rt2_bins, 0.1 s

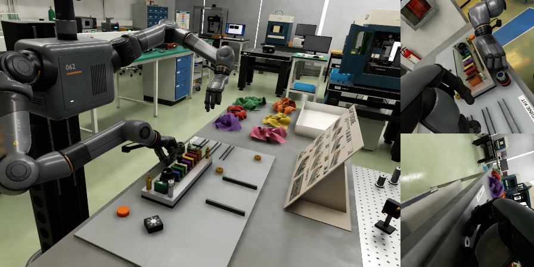R 419 113 12, 51 20 -84, -24 97 9, 6, tips 17 31 106, 25 62 108, 6 44 68, -13 41 60. L 467 319 188, 0 0 -100, -18 98 0, 14, tips 17 -25 124, 25 -67 124, 6 -44 75, -13 -40 66. Base. Camera 888 -692 545, -38 83 -40, 89 44 7

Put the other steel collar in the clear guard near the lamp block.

0 128 128 128 128 128 128 243 128 128 128 128 128 128 128 128 128 128 128 128 128 128 128 128 128 128 219 128 128 128 128 128 128 128 128 128 128 128 128 128 128 128
